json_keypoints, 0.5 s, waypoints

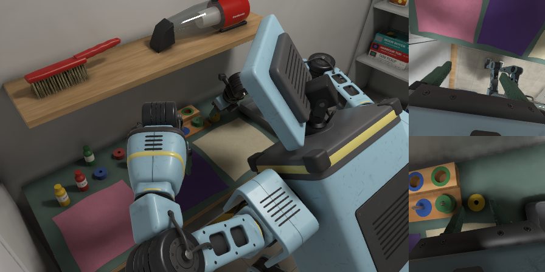R 654 -71 49, 51 4 -86, 7 -100 -1, 57. L 333 371 231, 0 0 -100, 0 -100 0, 110. Base. Camera -160 636 881, 59 -46 -67, -62 -78 -1
{"right": {"points": [592.8, -76.2, 152.2, 651.0, -33.2, 49.1, 656.1, -109.8, 48.6]}, "left": {"points": [332.7, 371.3, 350.5, 332.5, 306.1, 230.6, 332.7, 436.1, 230.4]}, "base": [0.0, 0.0, 0.000]}

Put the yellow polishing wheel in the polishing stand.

{"right": {"points": [610.2, -73.9, 121.4, 668.8, -31.6, 18.2, 673.1, -108.2, 17.7]}, "base": [-0.1, 0.0, 0.000]}
